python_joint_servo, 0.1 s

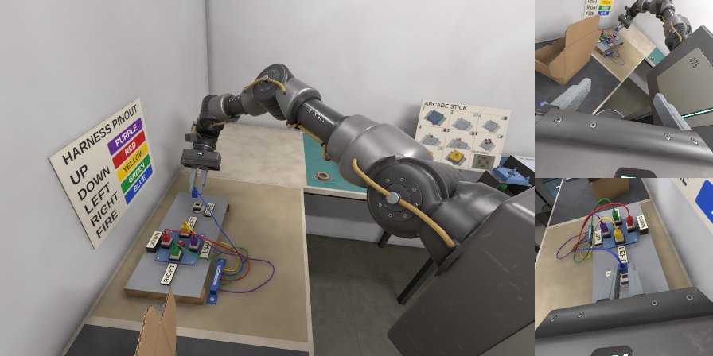R joints 16 96 -65 55 -31 82 -159, 278 -718 928, 41 68 -61, 86 -52 0, 15. L joints 75 46 -42 135 -55 30 -65, 344 79 1181, -23 -87 -44, -95 10 30, 110. Torso joints 727. Base. Camera 390 -134 1418, -42 -69 -60, -89 45 10
right.servo_j([0.287, 1.684, -1.129, 0.966, -0.547, 1.439, -2.778])
right.gripper.move(0.015)
left.servo_j([1.312, 0.805, -0.738, 2.357, -0.965, 0.529, -1.137])
left.gripper.move(0.110)
torso.move(0.727)
base.move(0.000, 0.000, 0.000)

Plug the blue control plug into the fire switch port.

right.servo_j([0.285, 1.680, -1.129, 0.962, -0.545, 1.436, -2.776])
right.gripper.move(0.000)
